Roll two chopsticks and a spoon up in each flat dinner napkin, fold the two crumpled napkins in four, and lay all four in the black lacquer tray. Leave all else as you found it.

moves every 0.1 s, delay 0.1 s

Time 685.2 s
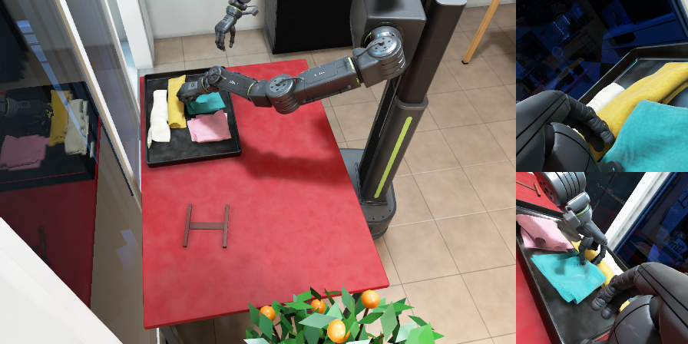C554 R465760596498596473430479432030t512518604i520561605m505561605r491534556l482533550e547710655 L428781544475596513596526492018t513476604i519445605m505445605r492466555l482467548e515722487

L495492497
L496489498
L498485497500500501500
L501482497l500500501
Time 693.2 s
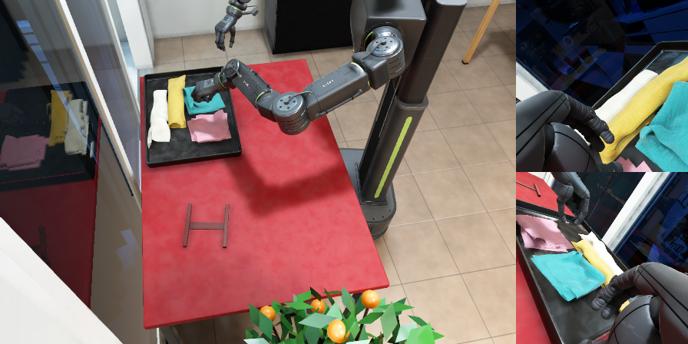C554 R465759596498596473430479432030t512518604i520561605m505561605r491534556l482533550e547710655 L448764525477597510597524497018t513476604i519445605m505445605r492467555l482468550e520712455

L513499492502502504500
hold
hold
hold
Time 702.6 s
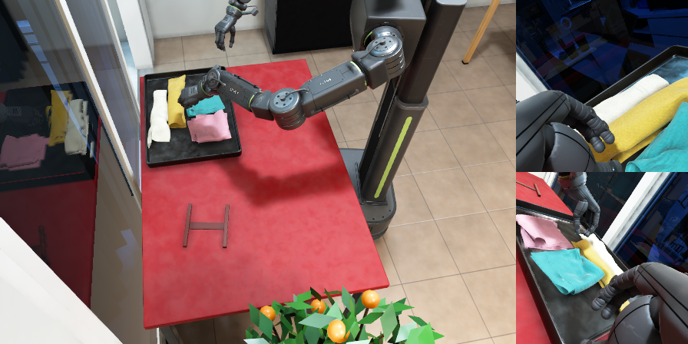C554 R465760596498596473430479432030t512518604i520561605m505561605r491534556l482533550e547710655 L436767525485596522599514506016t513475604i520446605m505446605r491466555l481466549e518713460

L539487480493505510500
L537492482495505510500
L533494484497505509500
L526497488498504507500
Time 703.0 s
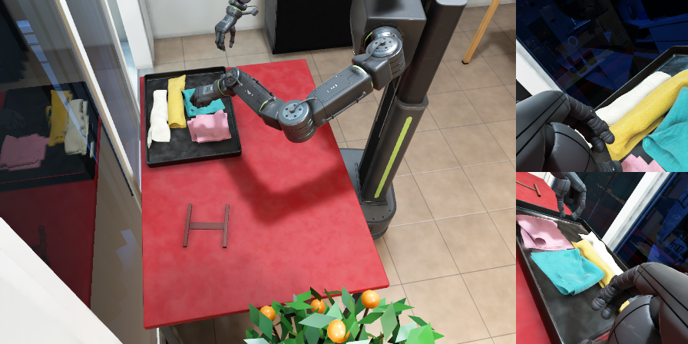C554 R465759596498596473430479432030t512518604i520561605m505561605r491534556l482533550e547710655 L448763518475595516597525500016t513475604i520446605m505446605r491466555l481466549e525713448

L519498491499503505500
L511499495499502502500
hold
L502500499
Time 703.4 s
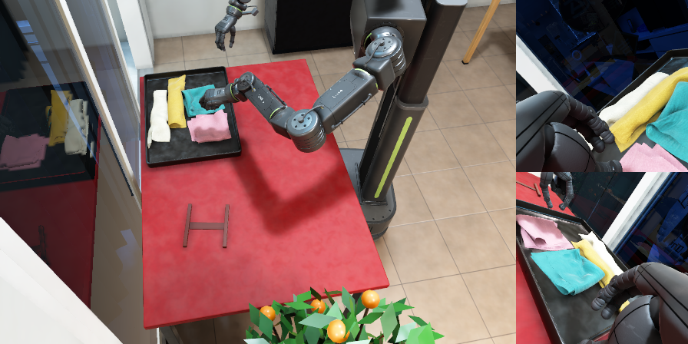C554 R465759596498596473430479432030t512518604i520561605m505561605r491534556l482533550e547710655 L454762515470594516595531496016t513475604i520446605m505446605r491466555l481466549e529714444

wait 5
L500500500
hold
hold
hold
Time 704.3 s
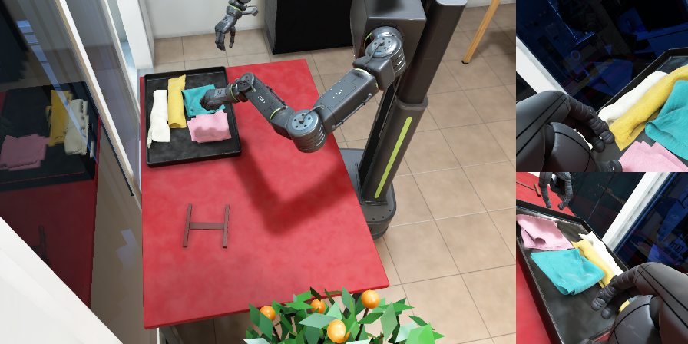C554 R465759596498596473430479432030t512518604i520561605m505561605r491534556l482533550e547710655 L454762515471594515595530496016t513475604i520446605m505446605r491466555l481466549e529714444

L500499505e495498506
L497499511499499500500e490498512
L494500519498499499500
L492501525498498498500
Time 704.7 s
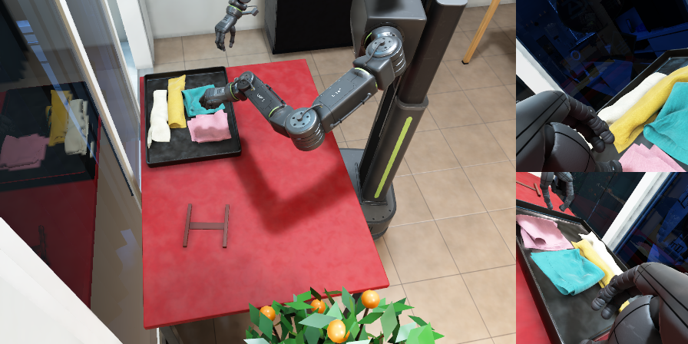C554 R465759596498596473430479432030t512518604i520561605m505561605r491534556l482533550e547710655 L453762518471595514595530496016t513475604i520446605m505446605r491466555l481466549e526713447

L491501528498498498500
L490501530498498498500
L491502530498499498500
L490503530498498498500
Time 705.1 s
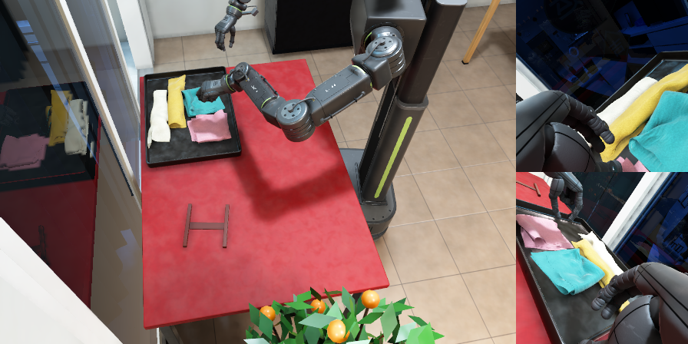C554 R465760596498596473430479432030t512518604i520561605m505561605r491534556l482533550e547710655 L449763528473596511596527497016t513475604i520446605m505446605r491466555l481466549e521715457

L491504529498498498500
L491506529e487501534
L491507528498499499500
L491509527
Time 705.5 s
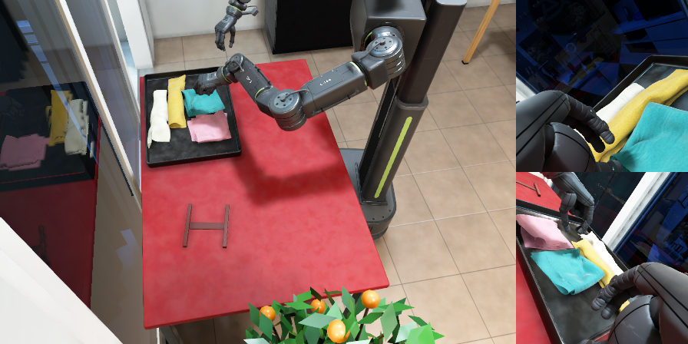C554 R465760596498596473430479432030t512518604i520561605m505561605r491534556l482533550e547710655 L446766539475597509597525498016t513475604i520446605m505446605r491466555l481466549e516716468

L492512526499499499500
L493515524
L494519521
L495523516
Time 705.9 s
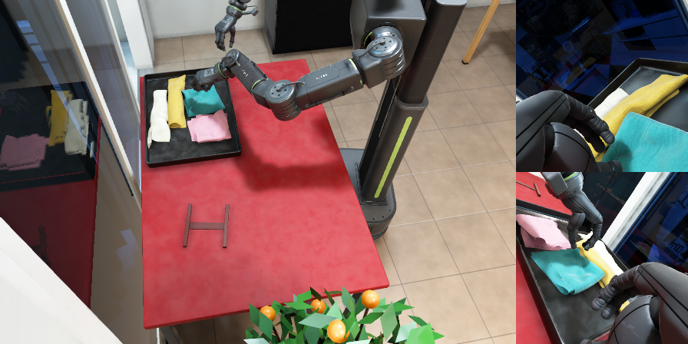C554 R465760596498596473430479432030t512518604i520561605m505561605r491534556l482533550e547710655 L443771547476597507597524499016t513475604i520446605m505446605r491466555l481466549e515718479

L497525511
L499524507
L500522503
L501519501
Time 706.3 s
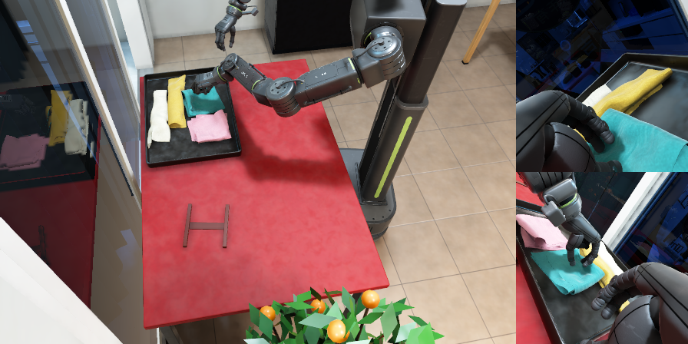C554 R465760596498596473430479432030t512518604i520561605m505561605r491534556l482533550e547710655 L442779551476597507597524499016t513475604i520446605m505446605r491466555l481466549e516722486

L501514500
L501510499
hold
L501502499
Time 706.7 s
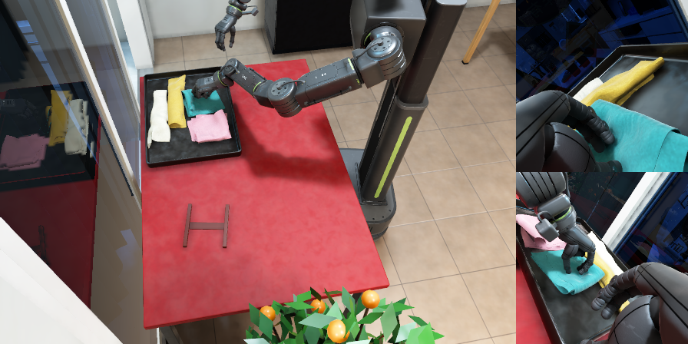C554 R465759596498596473430479432030t512518604i520561605m505561605r491534556l482533550e547710655 L442783551476597508597524499016t513475604i520446605m505446605r491466555l481466549e517725487

L503501499
L504501500e499498501
L505501501
L506500502t499503501
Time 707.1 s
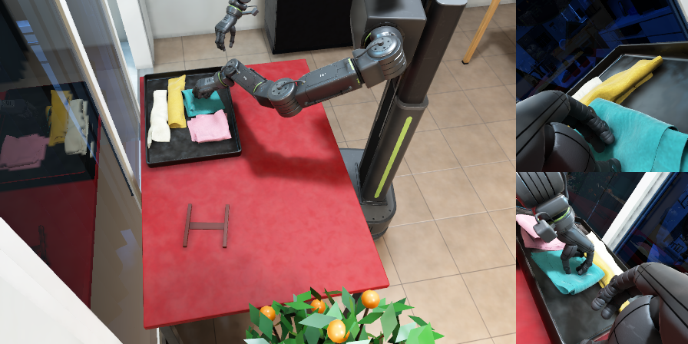C554 R465760596498596473430479432030t512518604i520561605m505561605r491534556l482533550e547710655 L442784551476597508597524499014t513472604i520446605m505446605r491466555l481466549e517724487

L507500502
L508500502t500505501
L508500502t500505501
L507500502t500506501
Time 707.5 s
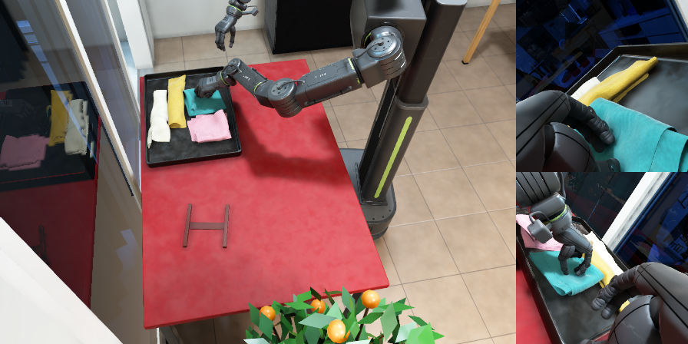C554 R465760596498596473430479432030t512518604i520561605m505561605r491534556l482533550e547710655 L445784552476597508597524499014t512473604i520446605m505446605r491466555l481466549e517724487

L506500501
L505500501t500506502
L504497500t501506502
L502492499
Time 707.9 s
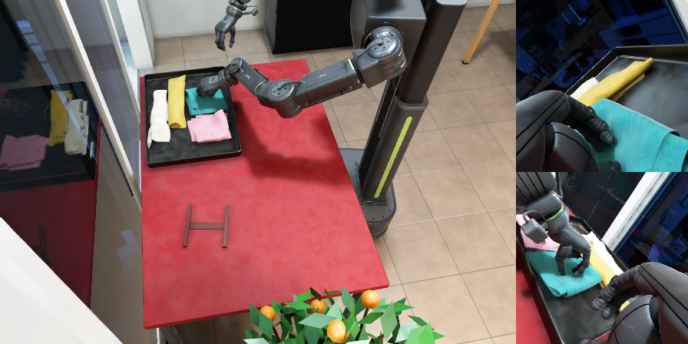C554 R465760596498596473430479432030t512518604i520561605m505561605r491534556l482533550e547710655 L446783553476597508597524499016t512475605i520446605m505446605r491466555l481466549e517725486

L501484497
L502476495t500501500
L504468488t500497499
L506465479e496483472
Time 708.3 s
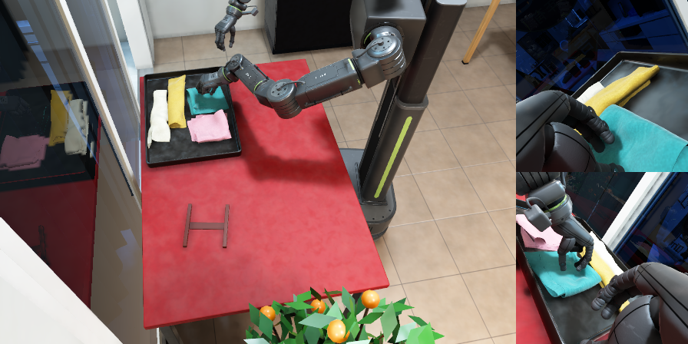C554 R464760596498596473430479432030t512518604i520561605m505561605r491534556l482533550e547710655 L446777552476597508597524499019t513478605i520446605m505446605r491466555l481466549e516722483

L508469469500500501500t500497499e499484463
L510476461e503486458
L512485456500500501500e509491455
R501499499 L512490455500500501500e512493457
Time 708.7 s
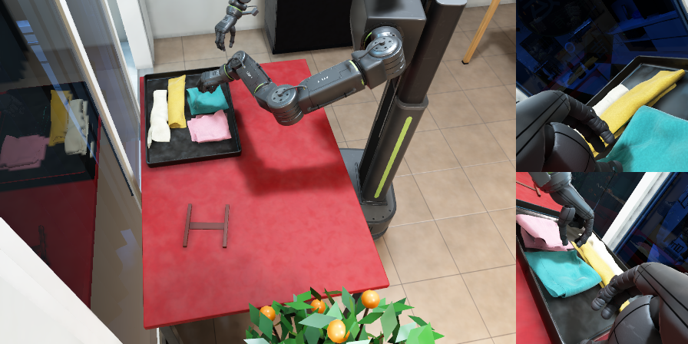C554 R465760596498596473430479432030t512518604i520561605m505561605r491534556l482533550e547710655 L449768540475596508597525499016t513475604i520446605m505446605r491466555l481466549e517717469

L512494458500500502500e513495462
L511497464
L508498473
L506499480
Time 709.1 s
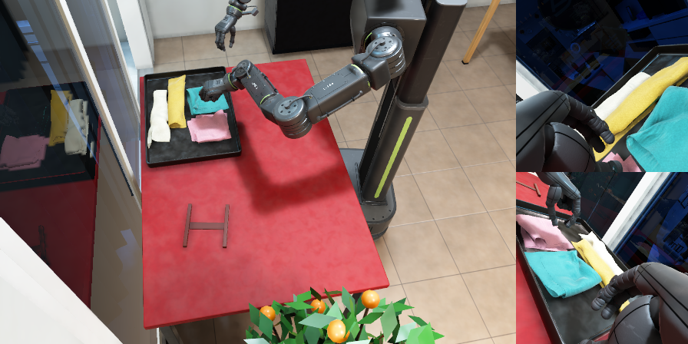C554 R465760596498596473430479432030t512518604i520561605m505561605r491534556l482533550e547710655 L452766527473596508596527499016t513475604i520446605m505446605r491466555l481466549e521716456

hold
hold
L501499498
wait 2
L495500499500496499500t500503500i500497500m500497500
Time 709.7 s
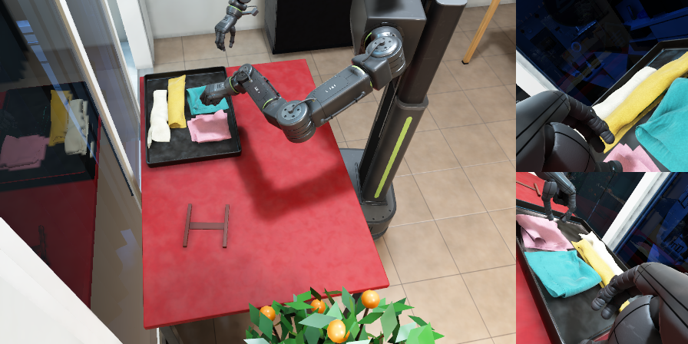C554 R465760596498596473430479432030t512518604i520561605m505561605r491534556l482533550e547710655 L453766524473596508596527499016t513475604i520446605m505446605r491466555l481466549e522716454

L490501499501492497500t500508500i500493500m500493500
L484502500502488495500
L481503500502486494500
L480504500502484494500
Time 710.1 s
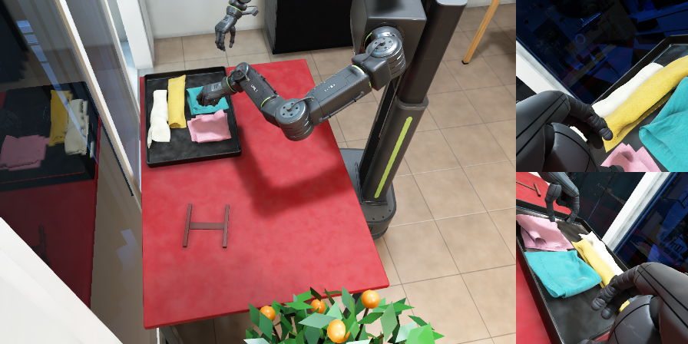C554 R465760596498596473430479432030t512518604i520561605m505561605r491534556l482533550e547710655 L449767524476597506597523509029t513482605i520440605m505440605r491466555l481466549e520716459

L480506500502484494500
L481508500503483494500
L482510500503483494500
L484512500503483495500
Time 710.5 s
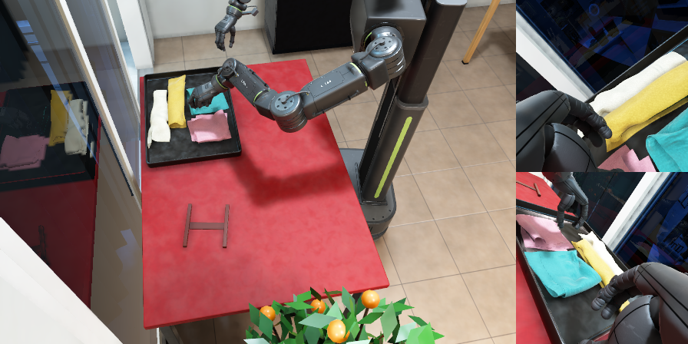C554 R465760596498596473430479432030t512518604i520561605m505561605r491534556l482533550e547710655 L442769524483598505595515528031t513483604i520439605m505439605r491466555l481466549e517717469

L486514500502483495500e493502533
L489516500502485496500e494502531
L491517500502487497500
L494517500502490498500
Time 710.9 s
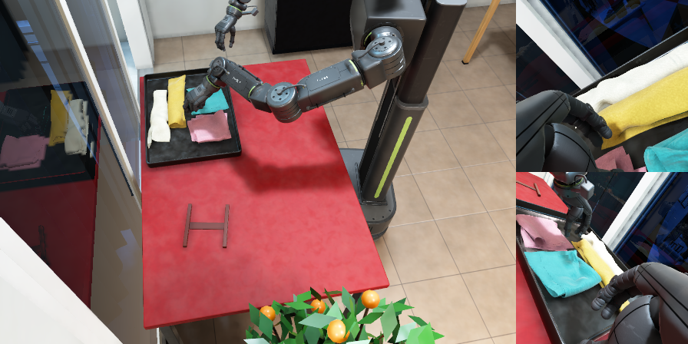C554 R465760596498596473430479432030t512518604i520561605m505561605r491534556l482533550e547710655 L437775525488599505588508546031t513483604i520439605m505439605r491466555l481466549e515718479

L496515500501492498500
L498512500501494499500
L500509499500496499500
L501505499
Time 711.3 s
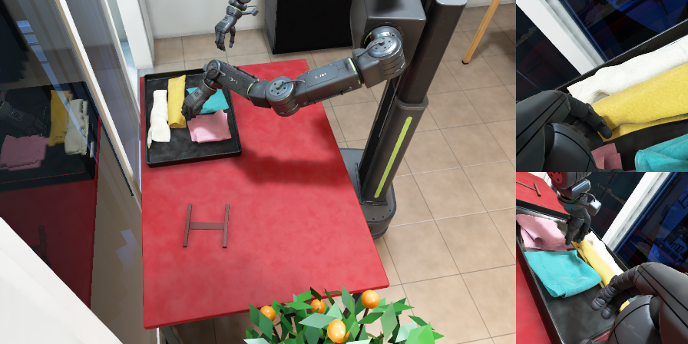C554 R465760596498596473430479432030t512518604i520561605m505561605r491534556l482533550e547710655 L435780525490599506584505554031t513483604i520439605m505439605r491466555l481466549e515720485

L501502499500499500500
hold
hold
hold
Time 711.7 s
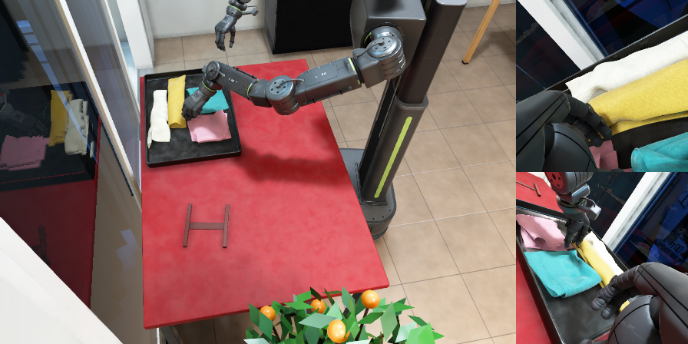C554 R465760596498596473430479432030t512518604i520561605m505561605r491534556l482533550e547710655 L435781525490599506583505555031t513483604i520439605m505439605r491466555l481466549e515720485

L502502500
L502505499
L502507499
L501506499
L501505499
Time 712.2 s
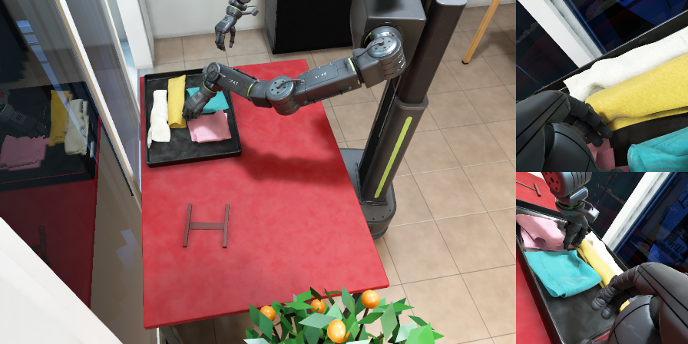C554 R465760596498596473430479432030t512518604i520561605m505561605r491534556l482533550e547710655 L436783525490599506583505555031t513483604i520439605m505439605r491466555l481466549e515721486

L501504499
L502503499
hold
hold
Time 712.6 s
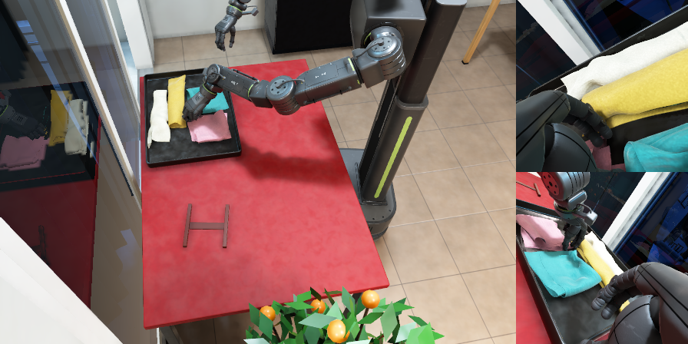C554 R465760596498596473430479432030t512518604i520561605m505561605r491534556l482533550e547710655 L436784525490599506583505555030t513482604i520439605m505439605r491466555l481466549e516722487

L500500498t500495500i500504500m500505500l501501501
hold
L499500497i500504500m500505500
L498500497t499496500i500504500m500505500
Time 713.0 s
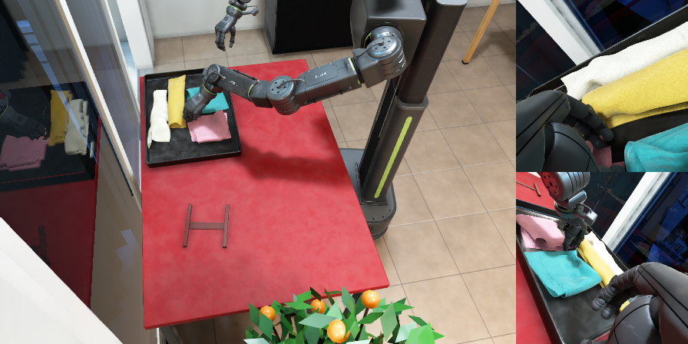C554 R465760596498596473430479432030t512518604i520561605m505561605r491534556l482533550e547710655 L435784525490599506583505555022t513478604i520443605m505444605r491466555l482467550e516722487

Lt499496500i500504500
L498500498i500504500
L499500498i500501500
Lt501493498i500503499m500504499r500500499l500500499
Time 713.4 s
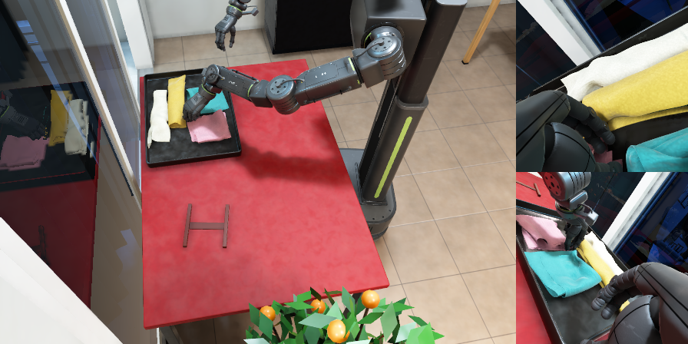C554 R465760596498596473430479432030t512518604i520561605m505561605r491534556l482533550e547710655 L434784524490599506583505555015t512475604i520447605m505447605r491466555l482467550e516722487

Lt501488497i499505499m500506498r500500497l500500498
Li499505499l501500498
L501499499i500504499m499504499l501500498
Lt500498500r500500498l501500498
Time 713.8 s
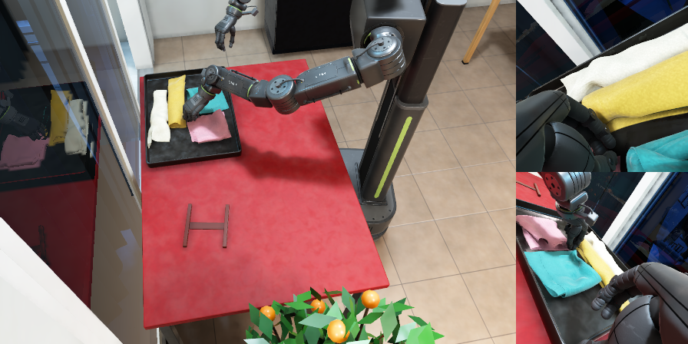C554 R464760596498596473430479432030t512518604i520561605m505561605r491534556l482533550e547710655 L434785524490599506583505555000t513464602i519452604m505453603r492466553l483467548e516722488

Lt500502501i500500501m500501501r500500498
Lt500504501i500499501m500499501r500500498l500500498
Lr500499498l500499499
Lt500503501r500499499
Lt499507502i501496501m501493502r500500503l500500503
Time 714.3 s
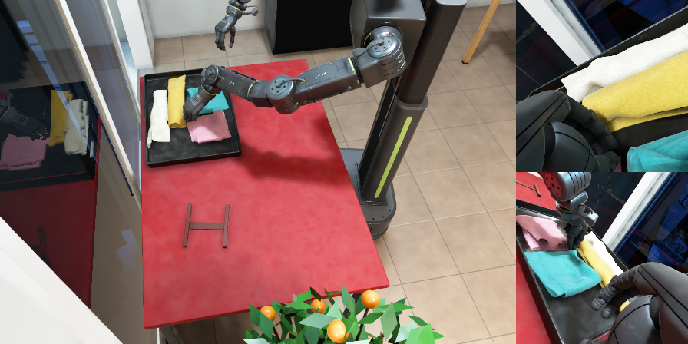C554 R465760596498596473430479432030t512518604i520561605m505561605r491534556l482533550e547710655 L434785524490599506583505555002t513468603i519452605m505454604r492466550l482466546e516722487

L501497499m501492502
L501495499m501492501l500501503
L502492499r500500502
L502489499m500500499r500500502l500500502
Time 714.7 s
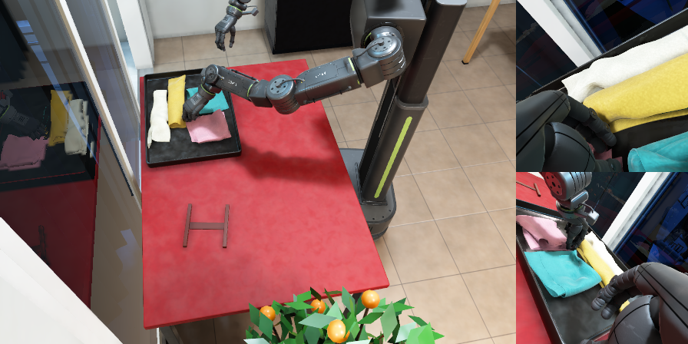C554 R465760596498596473430479432030t512518604i520561605m505561605r491534556l482533550e547710655 L434783524490599506583505555014t512474605i520448606m506445605r492466554l482467549e515721487

L503485499m500502500l500500501
L503481499
L504478498500503500500
L506476497500508500500
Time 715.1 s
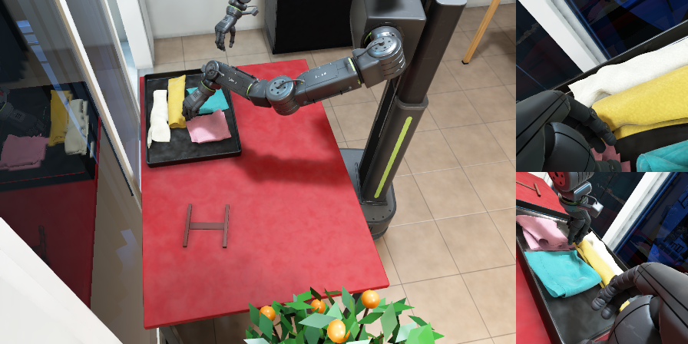C554 R465760596498596473430479432030t512518604i520561605m505561605r491534556l482533550e547710655 L435778524490599506583505555014t512474605i520448606m506447605r492466555l482467550e515720484

L512470493500514500500e501487464
L519464488500519500500e504483451
L527463481500522502500
L534467475500523503500
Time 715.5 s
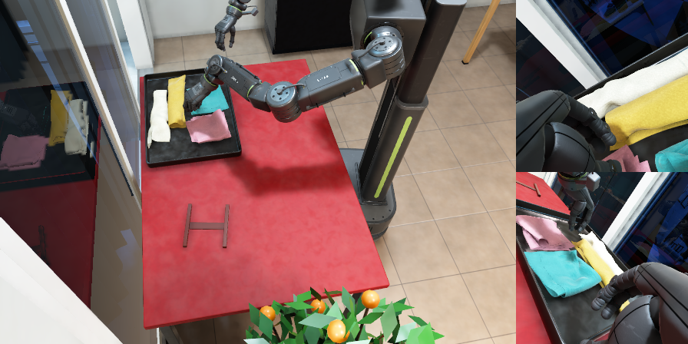C554 R465760596498596473430479432030t512518604i520561605m505561605r491534556l482533550e547710655 L440767521490599507592506538014t512474605i520448606m506447605r492466555l482467550e516715468

L539472470500522505500
L541477467500521506500
L542482465500519506500
L541485465501518507500
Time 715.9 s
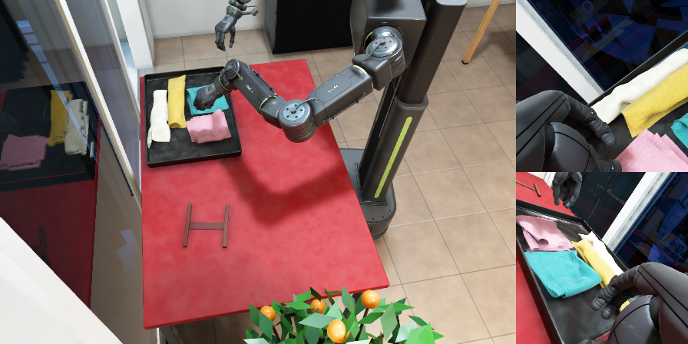C554 R465760596498596473430479432030t512518604i520561605m505561605r491534556l482533550e547710655 L453758510485598510598513514014t512474605i520448606m506447605r492466555l482467550e526711446

L539488467501516506500
L535491471501514506500
L530493475501511505500
L525495479501509504500e530488474
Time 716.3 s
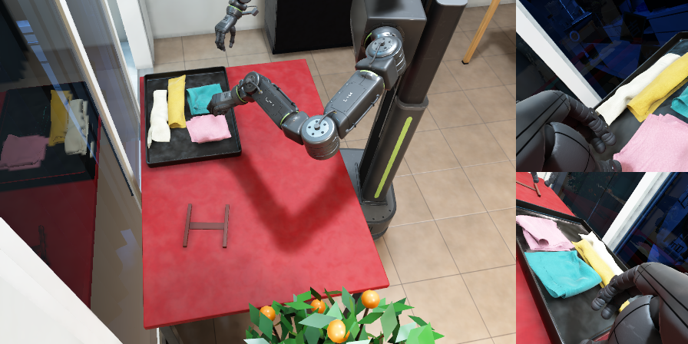C554 R465759596498596473430479432030t512518604i520561605m505561605r491534556l482533550e547710655 L465755500480597514598521497014t512474605i520448606m506447605r492466555l482467550e539708431

L519496484501507503500e523489481
L514498489501505502500
L508499493
hold
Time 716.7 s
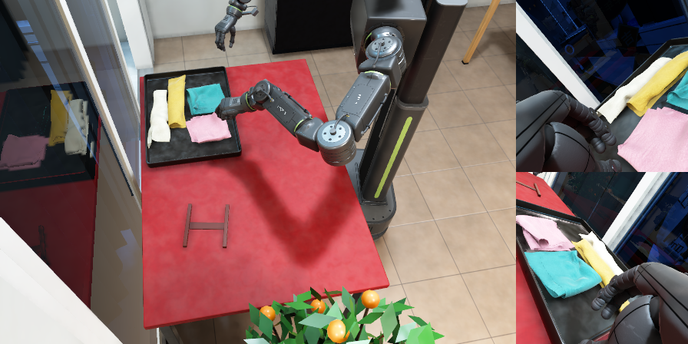C554 R465760596498596473430479432030t512518604i520561605m505561605r491534556l482533550e547710655 L470754495478596516597524490014t512474605i520448606m506447605r492466555l482467550e546705425

hold
hold
R503498501500501501500t500497500i500503500m500503500 L503499499t500502500i500497500m500498500
R505497502500502501500t500491500i500508500m500508500 L504498497t500508500i500492500m500493500
R507496503500503501500t500486500i500513500m500513500 L507497494t500513500i500487500m500487500
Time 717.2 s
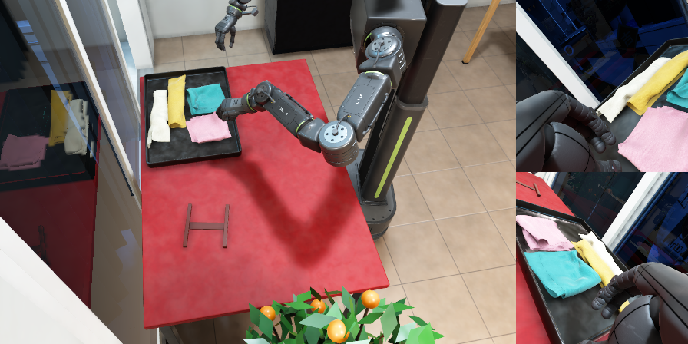C554 R465759596497596473430479432036t512515604i520564605m505564605r491534556l482533550e548710656 L470754495478596516597524490019t512476605i520445606m506445605r492466555l482467550e547705424

R508495504499504501500t500483500i500516500m500516500 L509496493500501501500t500516500i500484500m499484500
R510493505499504501500t500482500i500517500m500518500 L511496491t500518500i500482500m499483500
R512492506499505501500t500484499i499513500m500516500 L512496489500501501500t500518500i500482500m500483500
R513491506499506501500 L513495487500501501500t500518499i499485500m500482500
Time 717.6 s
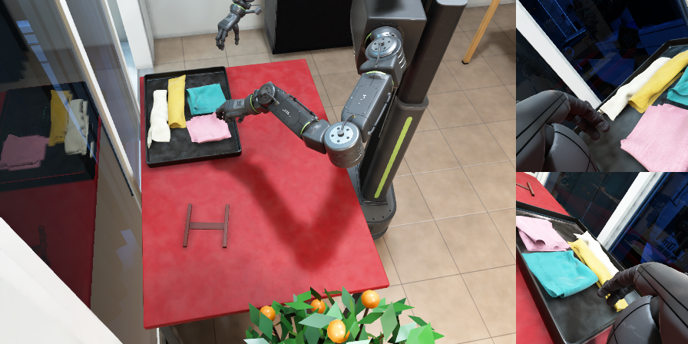C554 R468757597495596473427478436079t512494604i520585605m505585605r491534556l482533550e552708658 L473752492477596516596525490061t512497605i520423606m505424606r492466555l482467550e551703422

R514491507499507501500i500504499 L515495486500501502500t501513498i499490499m500486499
R515490507498507502500 L516494485i500493498m500492499
R516489508498508502500 L517494484501501502500t500503499
R516490508499508502500 L517494484
